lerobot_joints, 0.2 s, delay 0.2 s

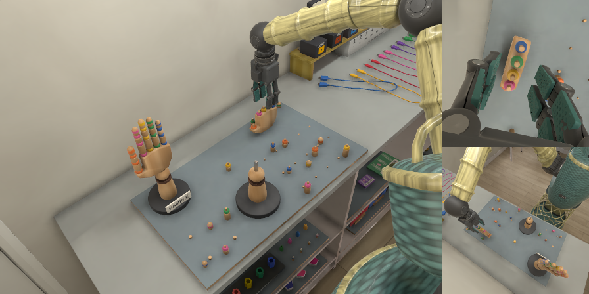R joints 143 19 13 85 -26 -63 -85, 830 -309 145, -1 0 -100, -99 -12 1, 49. Torso joints 427. Camera 26 308 892, 64 -33 -69, -54 -83 -11
{"j1.pos": 143.1, "j2.pos": 19.1, "j3.pos": 13.0, "j4.pos": 85.0, "j5.pos": -26.1, "j6.pos": -63.0, "j7.pos": -85.2, "grip.pos": 43, "t1.pos": 427.0}

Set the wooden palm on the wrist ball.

{"j1.pos": 142.5, "j2.pos": 19.0, "j3.pos": 13.0, "j4.pos": 85.3, "j5.pos": -26.2, "j6.pos": -62.2, "j7.pos": -85.0, "grip.pos": 43, "t1.pos": 426.9}
